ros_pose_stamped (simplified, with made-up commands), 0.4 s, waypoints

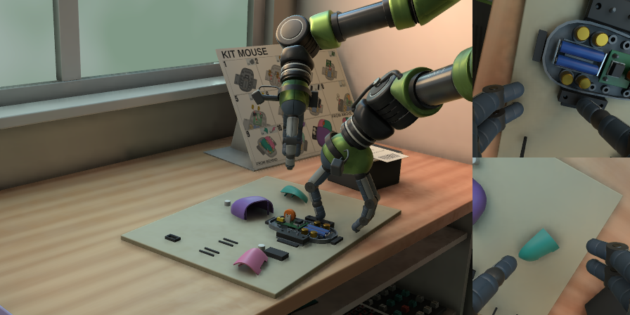R 530 -2 92, 1 0 -100, 52 -86 0, 71, tips 0 -44 146, 12 43 146, -12 43 147. L 360 99 34, 4 1 -100, 98 18 4, 53, tips 0 35 144, 12 -36 146, -12 -36 147. Base. Camera -137 1069 457, 58 -77 -29, -79 -61 3
right_pose: {position: {x: 0.5304, y: -0.0017, z: 0.0924}, orientation: {x: 0.963, y: 0.268, z: 0.003, w: 0.001}}
right_gripper: {position: 0.0707}
right_thumb: {thumb_x: 0.0000, thumb_y: -0.0443, thumb_z: 0.1456}
right_index: {index_x: 0.0115, index_y: 0.0434, index_z: 0.1464}
right_middle: {middle_x: -0.0115, middle_y: 0.0435, middle_z: 0.1466}
left_pose: {position: {x: 0.3598, y: 0.0993, z: 0.0343}, orientation: {x: 0.640, y: 0.768, z: 0.017, w: 0.015}}
left_gripper: {position: 0.0533}
left_thumb: {thumb_x: 0.0000, thumb_y: 0.0346, thumb_z: 0.1442}
left_index: {index_x: 0.0115, index_y: -0.0356, index_z: 0.1463}
left_middle: {middle_x: -0.0115, middle_y: -0.0358, middle_z: 0.1469}
base: {forward: 0.0000, left: 0.0000, turn_left: 0.000}

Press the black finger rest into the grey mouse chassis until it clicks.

right_pose: {position: {x: 0.5312, y: -0.0015, z: 0.0920}, orientation: {x: 0.963, y: 0.268, z: 0.002, w: 0.001}}
right_gripper: {position: 0.0711}
right_thumb: {thumb_x: 0.0000, thumb_y: -0.0444, thumb_z: 0.1453}
right_index: {index_x: 0.0115, index_y: 0.0438, index_z: 0.1464}
right_middle: {middle_x: -0.0115, middle_y: 0.0438, middle_z: 0.1466}
left_pose: {position: {x: 0.3570, y: 0.0997, z: 0.0463}, orientation: {x: 0.641, y: 0.767, z: 0.001, w: -0.002}}
left_gripper: {position: 0.0577}
left_thumb: {thumb_x: 0.0000, thumb_y: 0.0396, thumb_z: 0.1472}
left_index: {index_x: 0.0115, index_y: -0.0352, index_z: 0.1471}
left_middle: {middle_x: -0.0115, middle_y: -0.0349, middle_z: 0.1461}
base: {forward: -0.0001, left: 0.0000, turn_left: 0.000}
